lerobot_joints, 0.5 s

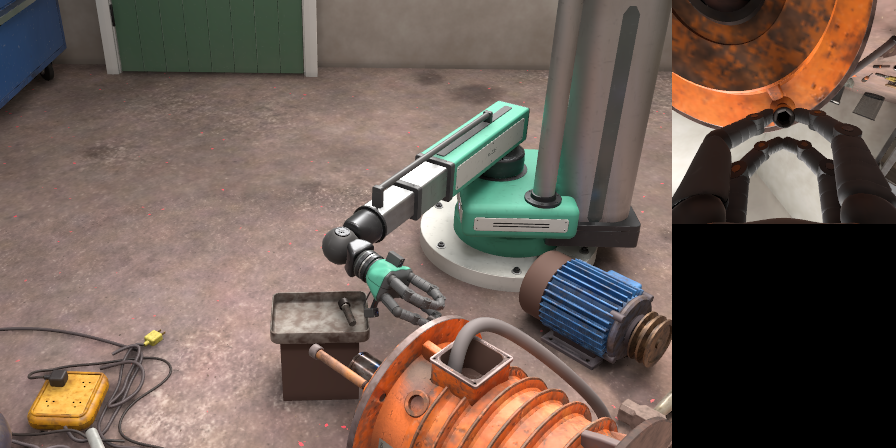R joints -57 106 106 82 -80 160, 250 746 309, -72 68 -13, -60 -71 -37, 17, tips 18 -16 146, 18 17 146, -18 4 143, -18 -7 144. Torso joints 12. Camera 349 1907 1184, 6 -86 -51, -100 -6 -1
{"j1.pos": -56.9, "j2.pos": 105.8, "j3.pos": 105.8, "j4.pos": 82.2, "j5.pos": -80.0, "j6.pos": 159.6, "grip.pos": 13, "thumb_x.pos": 18.5, "thumb_y.pos": -16.1, "thumb_z.pos": 145.7, "index_x.pos": 18.4, "index_y.pos": 16.6, "index_z.pos": 146.1, "middle_x.pos": -18.4, "middle_y.pos": 3.6, "middle_z.pos": 143.5, "ring_x.pos": -18.4, "ring_y.pos": -6.9, "ring_z.pos": 143.9, "t1.pos": 11.8}

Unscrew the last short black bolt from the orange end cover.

{"j1.pos": -57.0, "j2.pos": 100.7, "j3.pos": 100.7, "j4.pos": 78.8, "j5.pos": -80.2, "j6.pos": 102.6, "grip.pos": 1, "thumb_x.pos": 18.8, "thumb_y.pos": 6.9, "thumb_z.pos": 134.7, "index_x.pos": 18.4, "index_y.pos": -18.4, "index_z.pos": 126.8, "middle_x.pos": -18.4, "middle_y.pos": -22.5, "middle_z.pos": 126.5, "ring_x.pos": -18.4, "ring_y.pos": 20.2, "ring_z.pos": 127.7, "t1.pos": 12.9}
